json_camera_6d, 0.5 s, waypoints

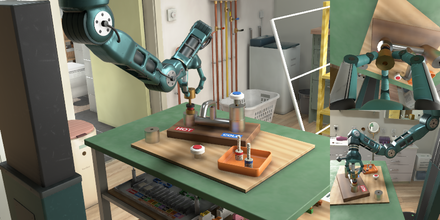R 94 -73 1598, 6 95 32, 66 20 -72, 39, tips 0 -27 152, 24 14 152, -25 14 152. Base. Camera 631, -6 -94 -32
{"arm": {"position": [0.094, -0.073, 1.598], "rotation": [0.747, -0.256, 0.614, 0.662, 0.202, -0.722], "gripper": 0.039, "thumb": [0.000, -0.027, 0.152], "index": [0.024, 0.014, 0.152], "middle": [-0.025, 0.014, 0.152]}, "base": [0.000, 0.000, 0.000]}

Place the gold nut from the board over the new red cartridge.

{"arm": {"position": [0.095, -0.057, 1.604], "rotation": [0.747, -0.257, 0.614, 0.662, 0.202, -0.721], "gripper": 0.024, "thumb": [0.000, -0.015, 0.147], "index": [0.007, 0.004, 0.145], "middle": [-0.010, 0.006, 0.145]}, "base": [0.000, 0.000, 0.000]}
